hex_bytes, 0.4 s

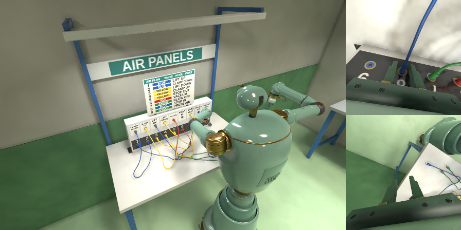R 757 802 1254, -19 98 7, -41 -1 -91, 31. L 211 1000 1319, -20 90 39, -90 -1 -44, 32. Base. Camera 1079, -2 55 83, 100 4 0

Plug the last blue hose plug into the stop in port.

800800800800800800B6B90973A55A8C17FB986B6A800800800
